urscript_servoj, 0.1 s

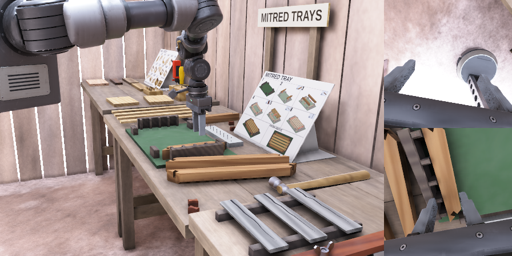R joints 99 19 -123 80 -62 11 -1, 606 -219 98, 5 -2 -100, 46 89 0, 40. L joints -8 134 10 111 -70 39 126, 386 502 388, 0 0 -100, 0 -100 0, 110. Torso joints 713. Base. Camera -333 -1002 434, 73 63 -26, 66 -75 0
servoj([1.7311, 0.3383, -2.1403, 1.3976, -1.0785, 0.1843, -0.0163]) # right
rq_move(162) # right
servoj([-0.1371, 2.3373, 0.1722, 1.9434, -1.2254, 0.6889, 2.1923]) # left
rq_move(0) # left
set_torso([0.713])
set_base([0.000, 0.000, 0.0000])

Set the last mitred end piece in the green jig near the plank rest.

servoj([1.7342, 0.3393, -2.1395, 1.3994, -1.0826, 0.1881, -0.0163]) # right
set_base([0.000, 0.000, -0.0001])
